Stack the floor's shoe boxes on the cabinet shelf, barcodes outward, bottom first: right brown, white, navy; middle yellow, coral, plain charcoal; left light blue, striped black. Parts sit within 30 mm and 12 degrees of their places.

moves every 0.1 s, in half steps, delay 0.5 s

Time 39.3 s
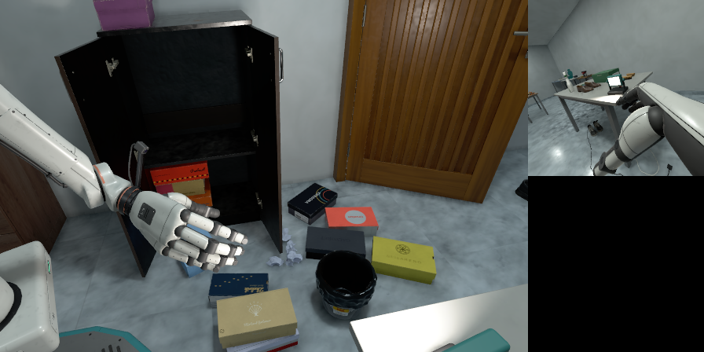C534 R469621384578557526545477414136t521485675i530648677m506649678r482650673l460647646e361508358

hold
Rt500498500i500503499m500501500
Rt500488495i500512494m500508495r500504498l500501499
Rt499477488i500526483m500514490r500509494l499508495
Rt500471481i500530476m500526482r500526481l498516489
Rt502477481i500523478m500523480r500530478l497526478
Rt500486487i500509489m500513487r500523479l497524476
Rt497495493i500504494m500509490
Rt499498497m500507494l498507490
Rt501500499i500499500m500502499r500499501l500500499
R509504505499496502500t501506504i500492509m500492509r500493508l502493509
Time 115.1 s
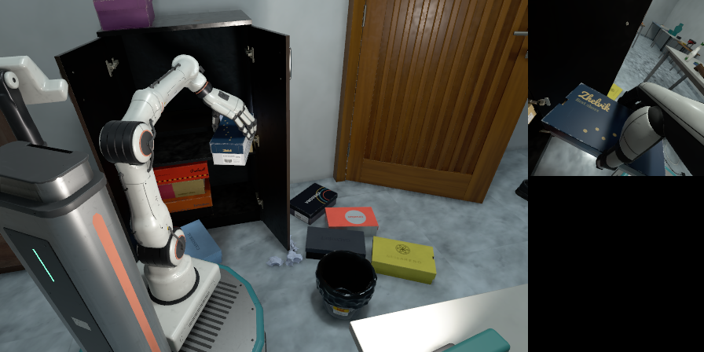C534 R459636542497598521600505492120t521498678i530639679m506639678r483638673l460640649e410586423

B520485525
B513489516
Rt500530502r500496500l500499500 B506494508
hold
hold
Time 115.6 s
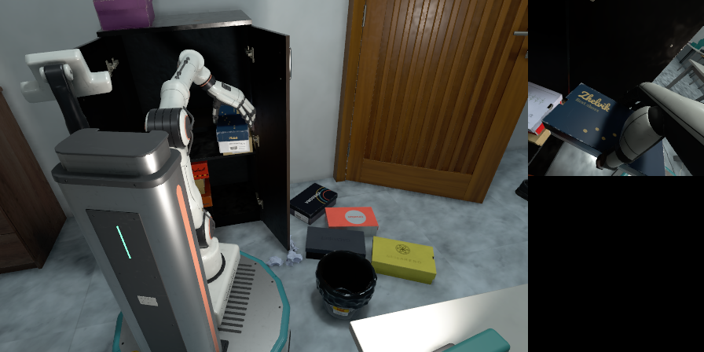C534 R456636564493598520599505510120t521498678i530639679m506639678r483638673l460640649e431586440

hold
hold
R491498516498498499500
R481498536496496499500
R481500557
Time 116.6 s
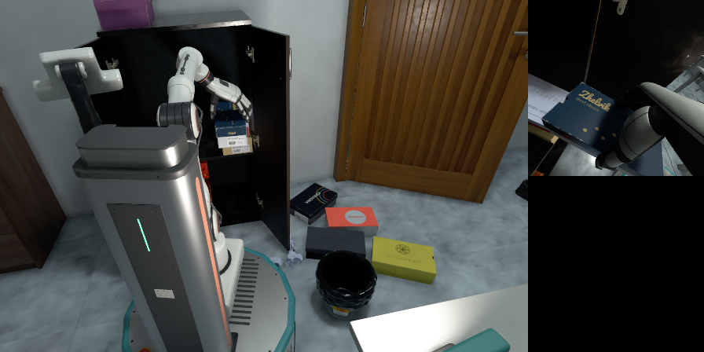C534 R452636575493598518599504515120t523497678i530639679m506638678r482637673l461639650e436586449

R491500581502500501500
R489500578
R491500572
R493500565
R495500553t497531502i501484502m500493501r500497500l499502499
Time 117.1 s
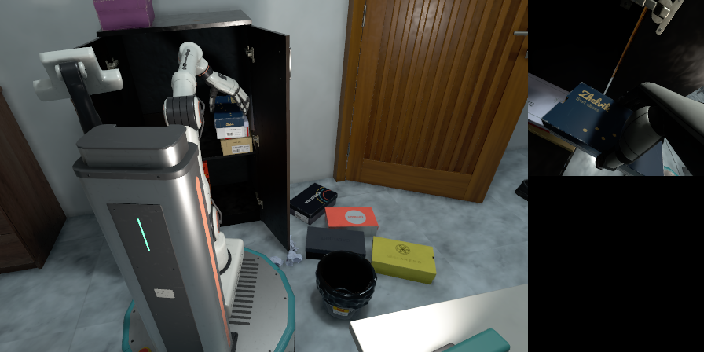C534 R448637597493598517599505515119t522497677i530638679m506638678r482637673l461638650e433590472

R495504538
R498508522
R499512510
R499514502
R501516498t498523502i500489502m500495500r500497500l499501500
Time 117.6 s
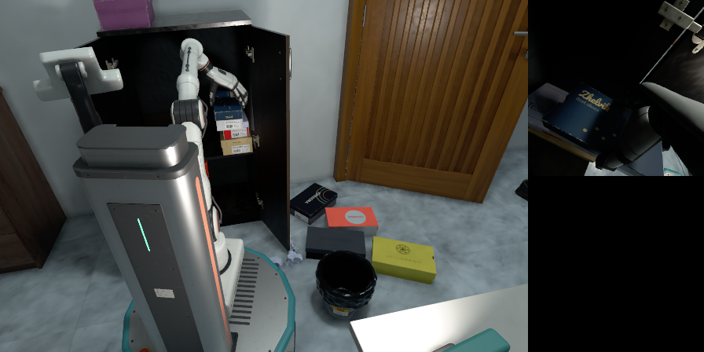C534 R446637617493598516599505515119t522497678i530638679m506638678r482637673l461638650e430601496

Rt499508501i500496501m500498500r500499500
Rt500499500i500501500m500501500r500501500l500501500
Ri500501500m500501500r500501500
R501500498t500499500i500501500m500502500r500502500l500501500
Rt500499500i500501500m500503500r500503500l500502499
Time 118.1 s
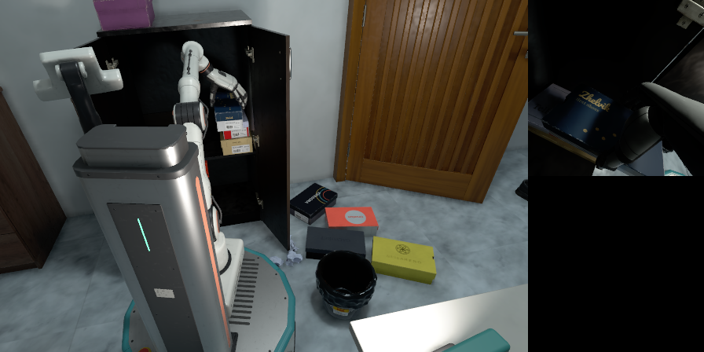C534 R445641622493598517599505516119t521497678i531638679m506638679r482638673l461639650e430606502

Rt500496500i500501501m500506500r500508500l500505497
Rt500488497i499512497m500511498r500513498l500509495
Rt500486495i499513495m500510497l499509495
Rt500491496i499510495r500506498
Rt500497499
Rt500501500
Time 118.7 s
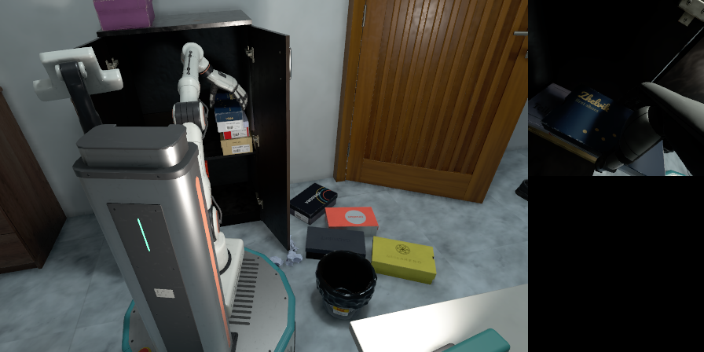C534 R445642622493598517599505516127t521493677i531641678m506641679r482640673l461641649e430605501

Rm500501500
hold
hold
hold
hold
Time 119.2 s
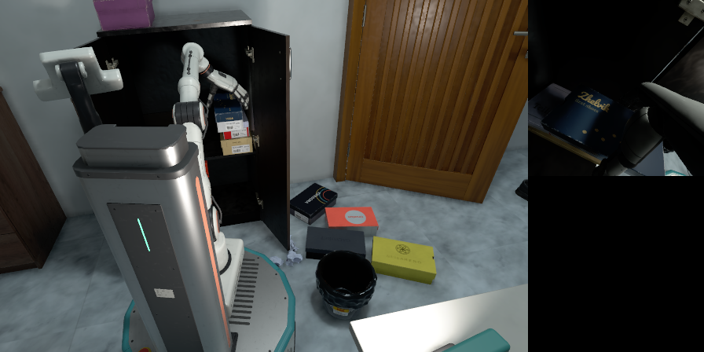C534 R445642622493598517599505516136t521479673i529651676m506653676r482654671l460651643e430605501

hold
R501498496
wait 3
R502494486
R502490473
R503490463
R505494456
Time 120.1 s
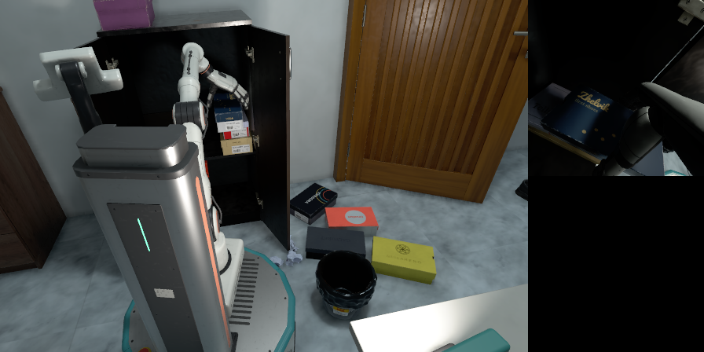C534 R445642621493598517599505516136t521480673i529651676m506653676r482654670l460651643e430605500

R509496442
R510496426
R512496410
R513494400
R515496402
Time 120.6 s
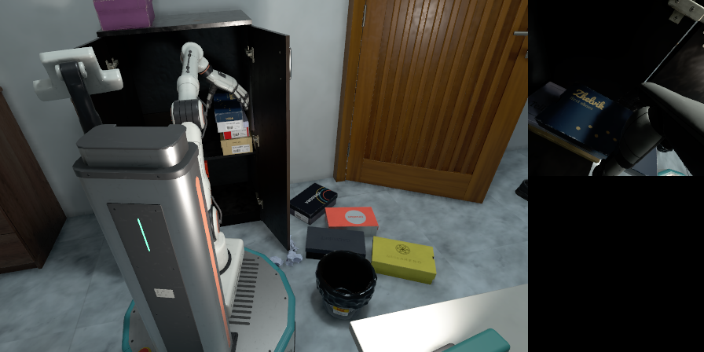C534 R445641617492598518599505516136t521480673i529651676m506653676r482654670l460651643e430601495

R514502410t500502502i500494502m500497502r500497502l500495503
R509522440498508499500t500508504i500489502m500491502r500492502l500491505
R506540473500516500500t500513503i500487501m500487501r500488502l500489506
R504546493500516500500t500513502i501494499m500489500r500489501l500491504
R504534501500512500500t500507500i501497498m500488500r500488500l500491504
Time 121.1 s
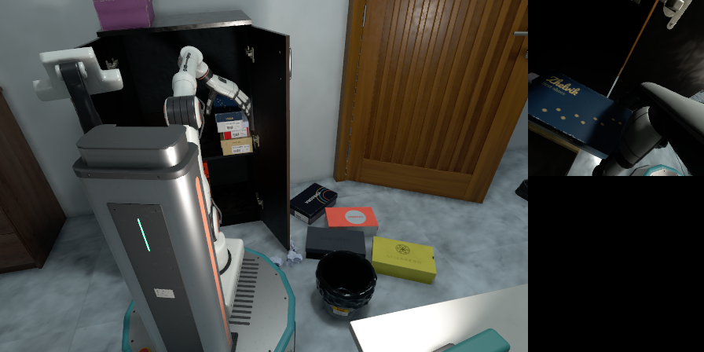C534 R448640596492598518599505516136t521480673i529651676m506653676r482654670l460651643e433590472

R501518502500506500500t500499500i500494499m500487500r500489500l500490503
Rt500503500i500490499m500487500r500489500
Rt500509500i500489500m500488500r500488500l500495501
Rt500511500i500489500m500489500r500488500l500494500
Rt500511500i500489500m500489500r500488500
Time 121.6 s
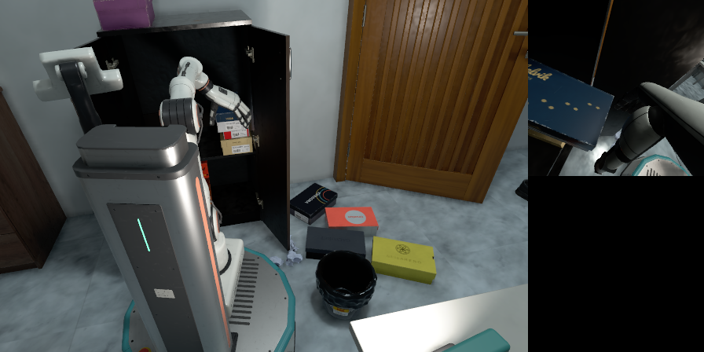C534 R450647582494598520600505507123t522493677i529634679m506640678r482642673l461636652e434587459

Rt500511500i500495500m500495500r500495500l499496500
Rt500511500i500497500m500497500r500496500l499497500
Rt500510500
Rt500505500i500494500m500497500
Rt500501500i500499500m500499500
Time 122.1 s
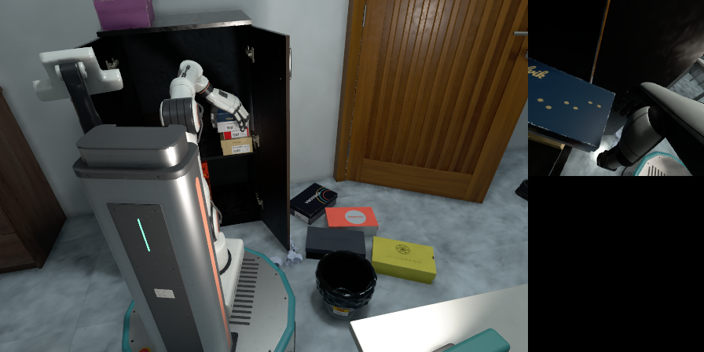C534 R451650583494598520600505505096t522503677i530620678m506620678r482622673l461622655e434587460

Rt500503500i500499500
R502498501t500502500i500502500
R501498511
R499500525
R500500534
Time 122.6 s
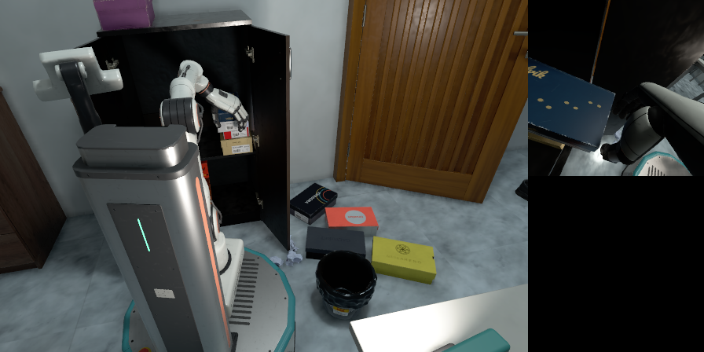C534 R451650583494598520600505505073t522518677i530612678m506613678r482614673l461617655e434587460

R503498539500498500500
R508498544502496501500
R510498551502496501500
R511498555502496501500
R511498555502494499500
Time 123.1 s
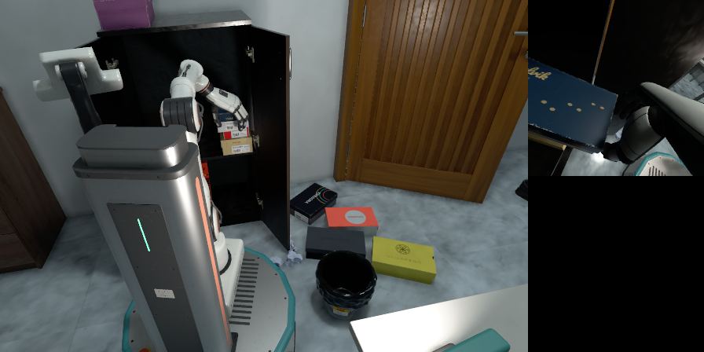C534 R450650586494598520600505505072t522520677i530613678m506613678r482614673l461617655e434588463

R509498555
R505498552502496501500
R499498544
R496498534
R497498518
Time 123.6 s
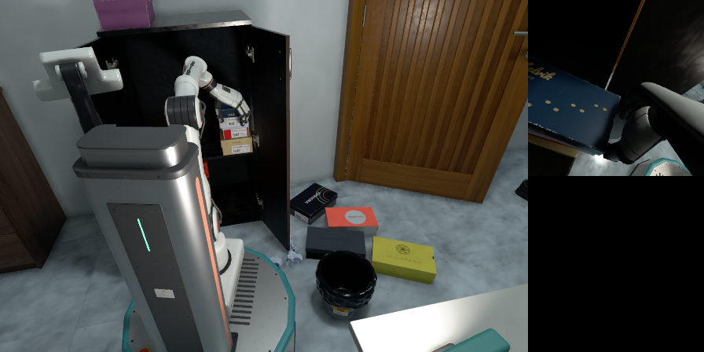C534 R452650599494598520600505508072t521520677i530613678m506613678r482614673l461617655e433591475

R500496500
R503492482
R506490464
R509486448
R512484439
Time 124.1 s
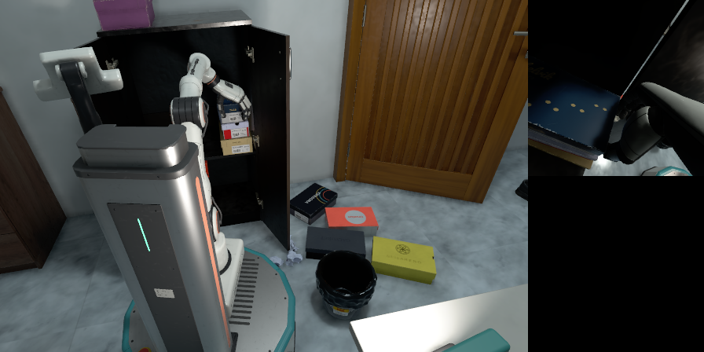C534 R453650612493598519599505511072t521520677i530613678m506613678r482614673l461617655e433597488

R514484433
R514484431
R512484439
R509486448
R508490461
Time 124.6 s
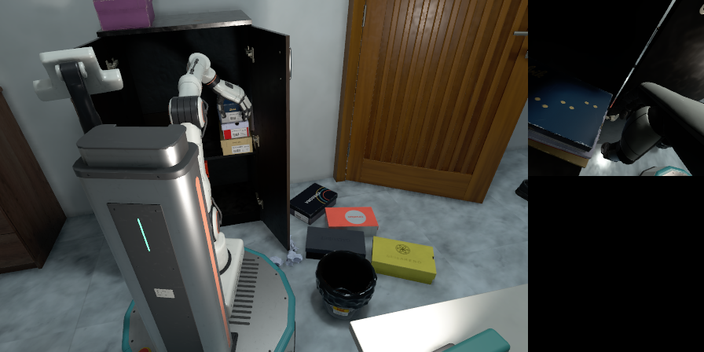C534 R454648606493598521599505511072t521520677i530613678m506613678r482614673l461617655e433593481

R506494473
R505496485
hold
R501498498
hold
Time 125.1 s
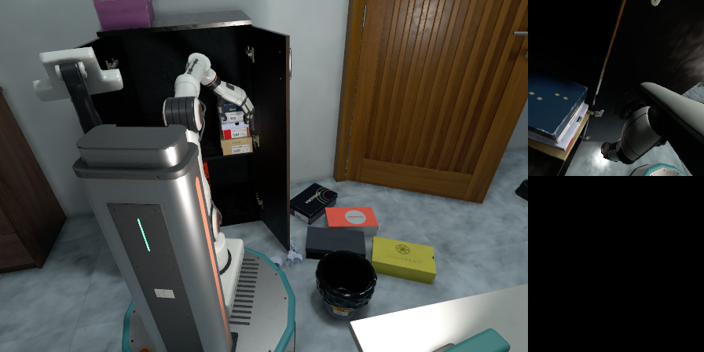C534 R457644589493597521599505511072t521520677i530613678m506613678r482614673l461617655e435588464

hold
R499510481498494501500t500494500i500506500m500506500r500505500l501504500
R497524461494486505500t500489500i500511500m500511500r500511500l501509500
R495536446494480507500t500484500i500515500m500515500r500515500l501510499
R494546436491474508500t500483500i500516500m500517500r500516500l500511497
R495554427487470509500t500483500i500513500m500517500r500516500l500512496
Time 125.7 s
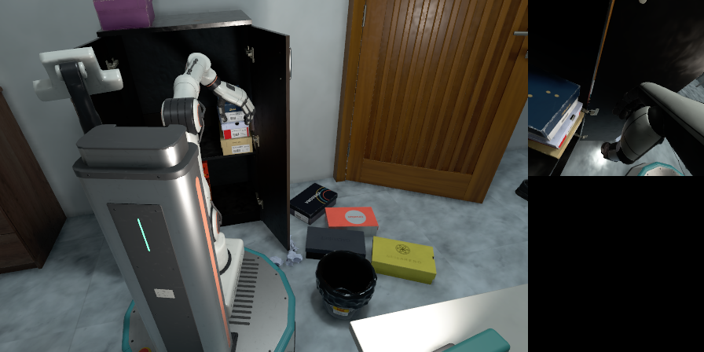C534 R458644586493598520599505511072t521520677i530613678m506613678r482614673l461617655e435587461

R495558425485470508500t500484499i500516499m500517500r500516500l499514494
R497562426485470508500t500484496i500517497m500516498r500515498l500511495
R497562426483468507500t500484494i500517494m500516495r500516494l499514492
R498564429481468507500t500482492i500513493m500514493l499517489
R499566433482470505500t502483490i500515490m500515490r500511493l499519485
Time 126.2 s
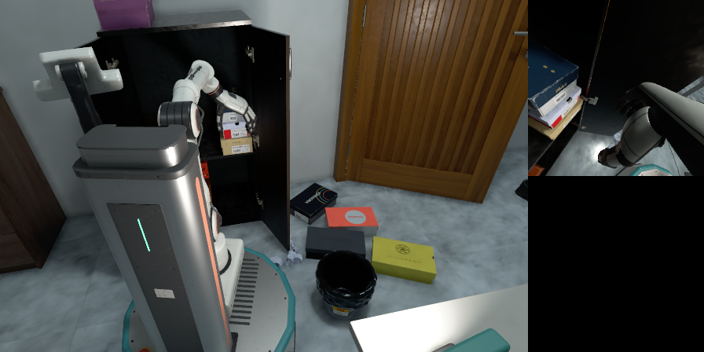C534 R456652575486598514596510525106t521503677i530630678m506630678r482631673l462629654e436586449

R502566438482472505500t500487491i500512491m500511491r500514490
R503564442480474503500t496493495i500510493m500509493r500512491l499509492
R502556452483478501500t499497498i500505496l499505496
R501548461485482500500l499504496
R502536471489486501500
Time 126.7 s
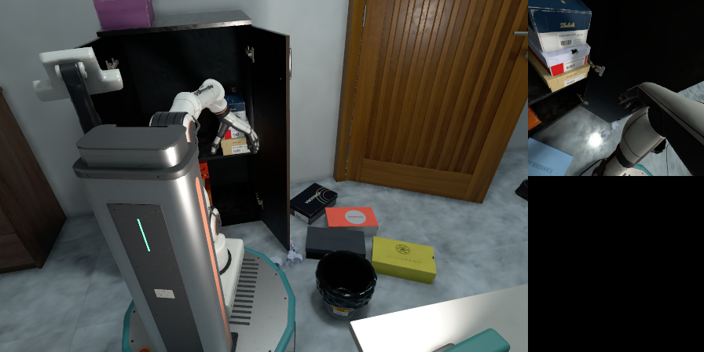C534 R455669554478597493583522551136t521475671i530656672m506657673r482657668l461652643e435587434

R501524482494492500500
R503512490496496499500l500501499
R501506496498498499500
R501502498
hold
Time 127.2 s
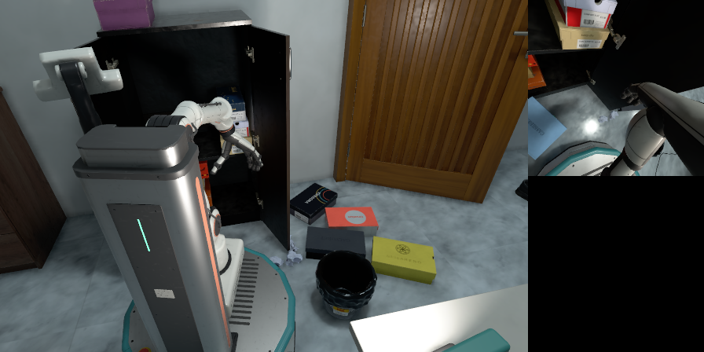C534 R455685538479594473569534564136t521462663i530670662m506671663r482671658l460666631e434587432

hold
hold
hold
hold
R499500502
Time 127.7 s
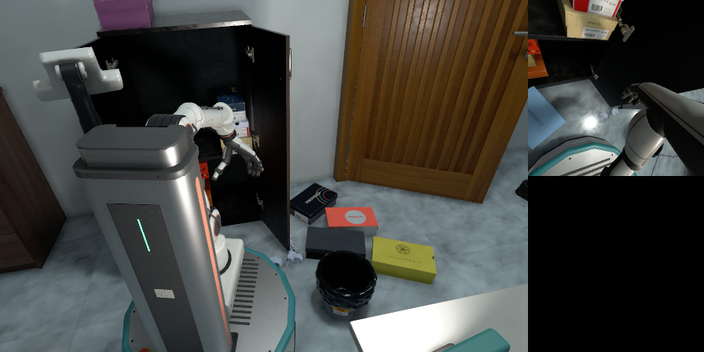C534 R455689535480593469566536566136t522462663i530670662m506671663r482671658l460667630e434587432

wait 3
B496501495
B484503481
B470505463
B461507452
B461508452
B469506463
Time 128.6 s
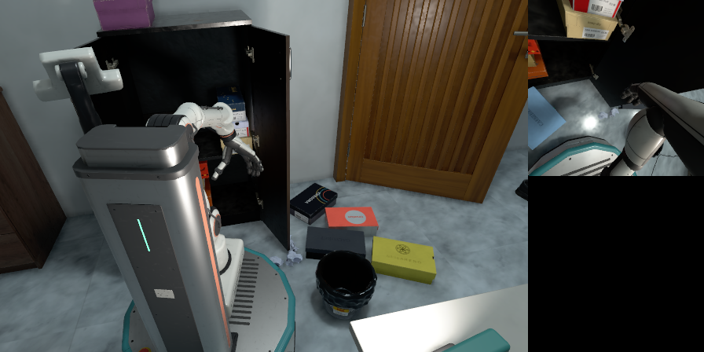C534 R455689536480593469566536566136t522462662i530670662m506671663r482671658l460667630e434587432

B485502481
B500496488
B511486480
B517474464
B522464450
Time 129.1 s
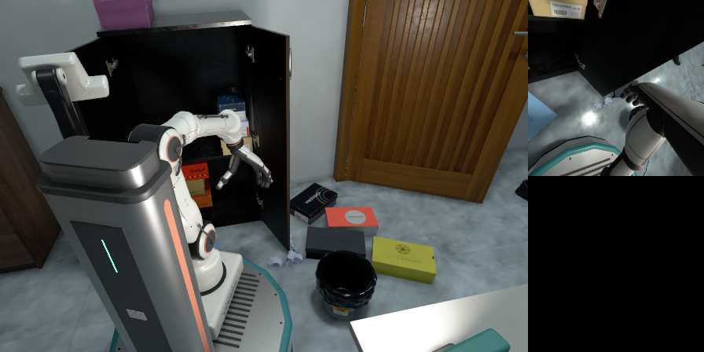C534 R465689515476593472575536556136t522462662i530670662m506671663r482671657l460667630e429587418

B525458440
B526455434
B526455434
B524458440
B520465450
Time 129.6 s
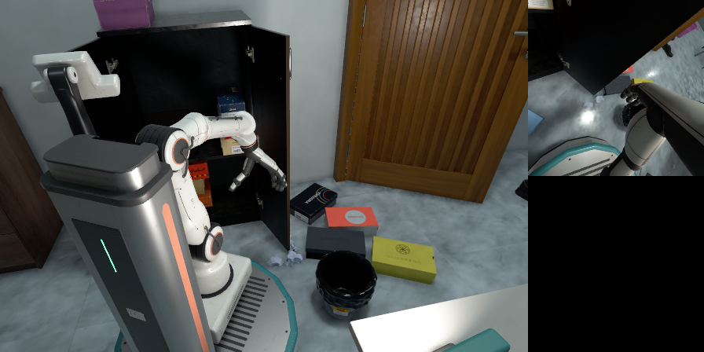C534 R482689511474593475580536548136t522462662i530670662m506671663r482671657l460667630e434587416

B515475463
B508487480
hold
hold
hold
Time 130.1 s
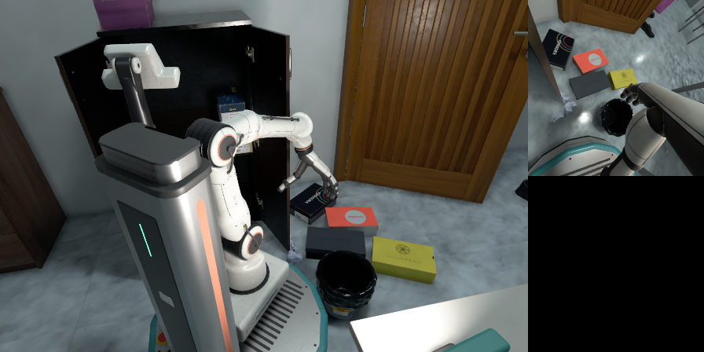C534 R531689501468593481589536528136t522462662i530670662m506671663r482671657l460667630e461587420

hold
hold
R514510510500494500500
R530520524501486498500
R546532535501478498500
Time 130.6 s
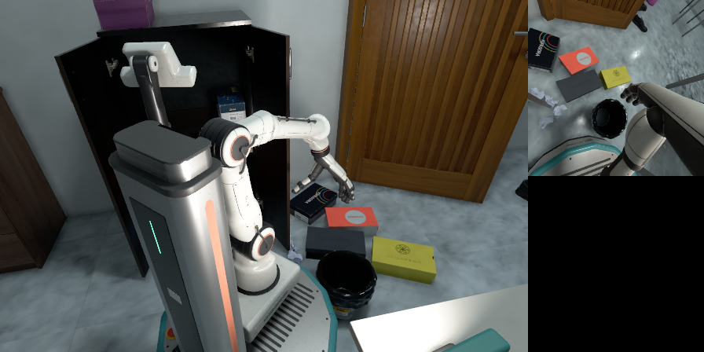C534 R541689497467593483590536523136t522462662i530670662m506671663r482671657l460667630e469587419

R555538539501474496500
R564546544501472496500
R571550548502470494500
R573554549504470493500
R572552545504470493500
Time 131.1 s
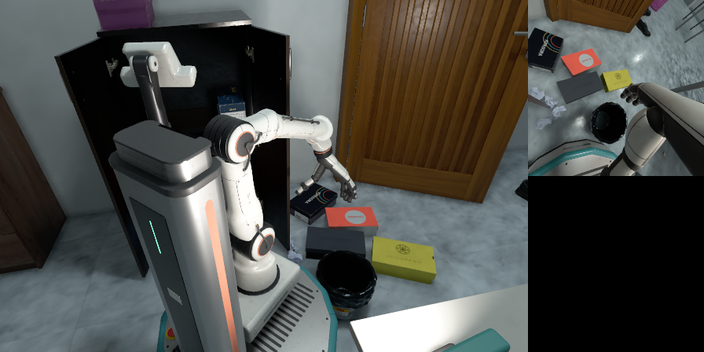C534 R545692501469593481588536530136t522462662i530670662m506671663r482671657l460667630e472587423

R573552541504472493500
R576554539506472493500
R578556538506472493500
R577556536506474493500
R576558533506476493500
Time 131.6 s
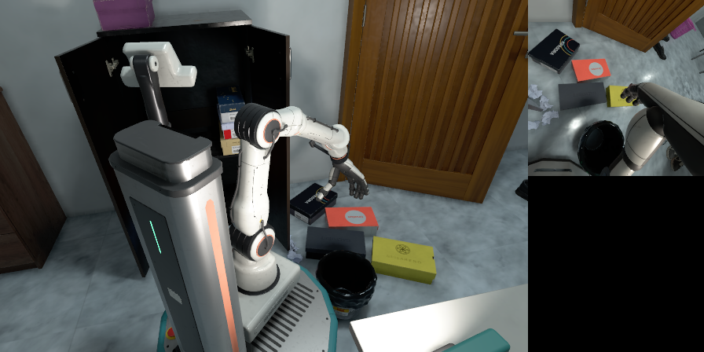C534 R564706513478594473577533554136t522462662i530670662m506671663r482671657l460667630e489587440

R577560529506476493500
R578560525507476492500
R579558522507478492500
R578560519508478494500
R578564517508480494500
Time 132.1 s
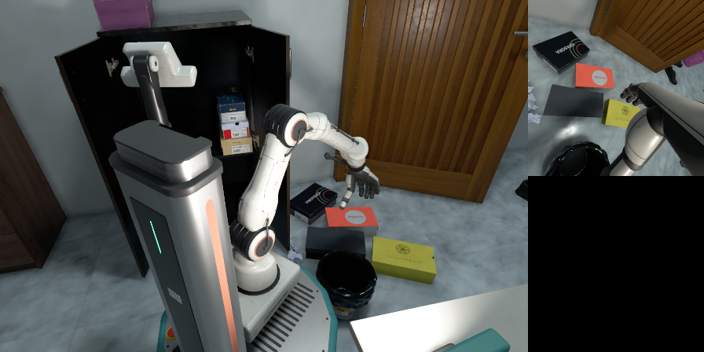C534 R585722523489595471561529574136t522462662i530670662m506671663r482671657l460667630e507595455

R578566513508482494500
R576566510508482494500
R575568506508484494500
R575570501508488494500
R571572498508490494500
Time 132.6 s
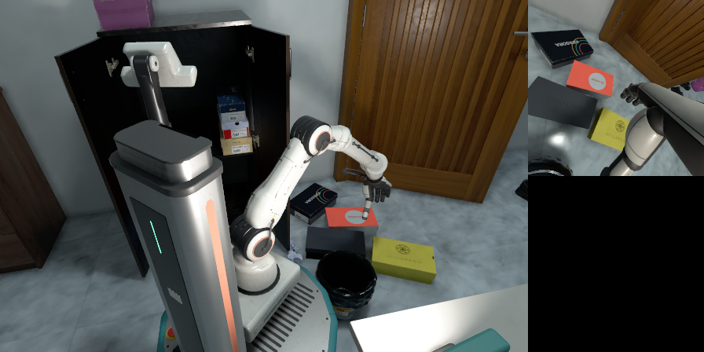C534 R607739530499596473544524587136t522462662i530670662m506671663r482671657l460667630e526609465

R572572496509490492500
R570576490509494492500
R565576486510496495500
R560576480510500495500
R554570479509502492500
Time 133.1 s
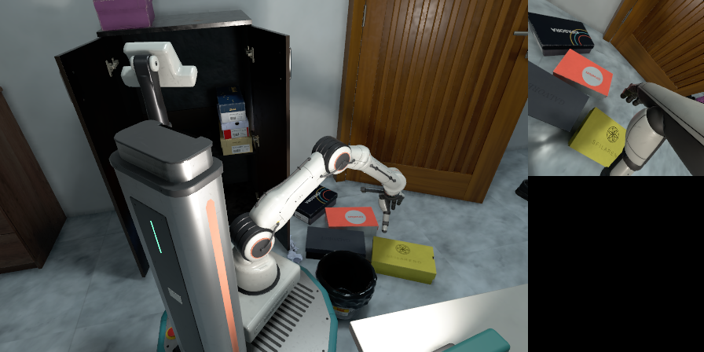C534 R627758532506598479531519593136t522462662i530670662m506671663r482671657l460667630e543629469

R546560478506504493500
R535550479506504495500
R527536481506504495500
R519522485504504495500
R513508491
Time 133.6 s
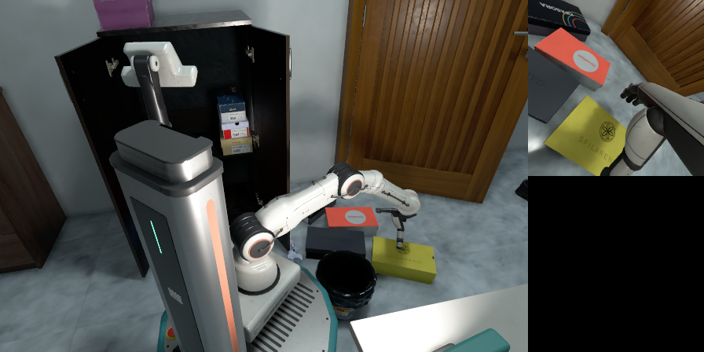C534 R645779529510598485528511595136t522462662i530670662m506671663r482671657l460667630e556653468

R506504495
hold
hold
hold
hold
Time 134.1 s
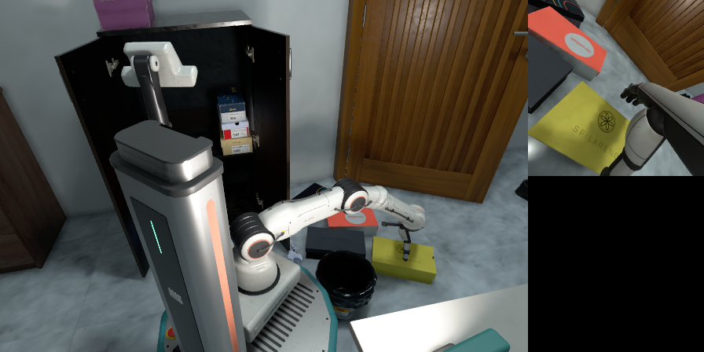C534 R653790524512599488531507595136t522462662i530670662m506671663r482671657l460667630e560666465

hold
R498496499
hold
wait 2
R500516500
R502534499500502500500
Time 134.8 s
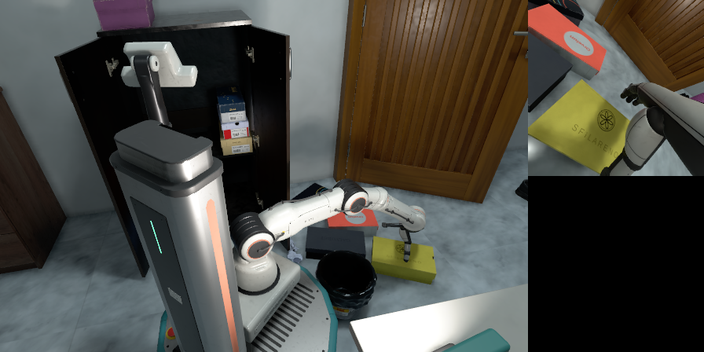C534 R653791524513598488531507595136t522462662i530670662m506671663r482671657l460667630e560667465

R501548498
R502550499
R501546498
R501540498
R502530501
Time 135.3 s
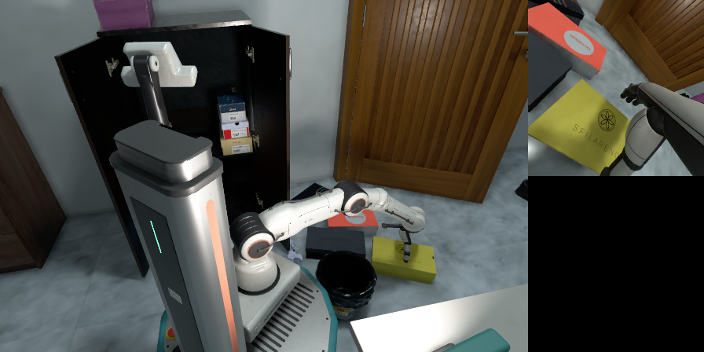C534 R653793524513599488532507595136t522462662i530670662m506671663r482671657l460667630e560668465

R500526500
R499522502
R500520500
R500512500
hold
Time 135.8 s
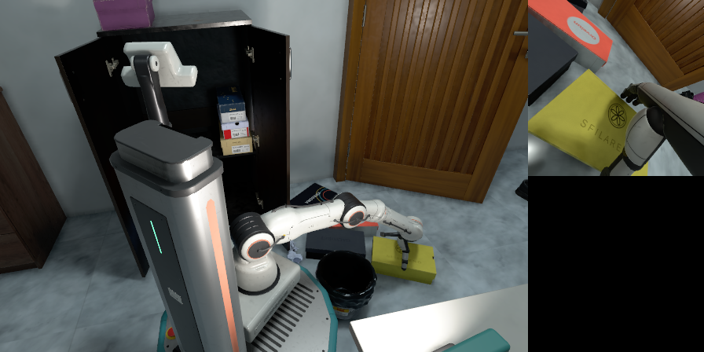C534 R654806524512599488532507594136t522462662i530670662m506671663r482671657l460667630e560682464

R500498500
Rt500503501i500497502m500498502r500498502l500499501
Rt500506502i500495504m500495504r500496504l500497503
R500498500t500505503i500501500m500495504r500496504
Rt500505503i500501499m500495504r500495504l500497503
